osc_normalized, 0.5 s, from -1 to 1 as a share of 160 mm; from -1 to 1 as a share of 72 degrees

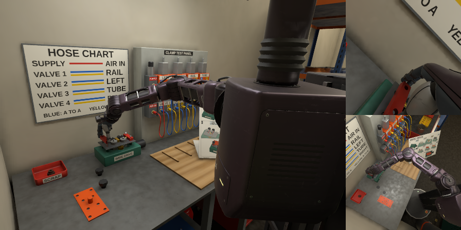R 546 -482 112, 0 0 -100, 74 -67 0, 65, tips 13 2 105, 19 81 106, 5 78 105, -9 34 48, -18 34 43. Base. Camera 203 325 497, 4 -95 -30, -100 -5 4

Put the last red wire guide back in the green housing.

[0.002, -0.002, -0.069, 0.000, 0.000, 0.000, -0.24, 0.000, 0.000, 0.000, 0.000, 0.000, 0.000, 0.000, 0.000, 0.000, 0.000, 0.000, 0.000, 0.000, 0.000, 0.000, 0.000, 0.000, 0.000]
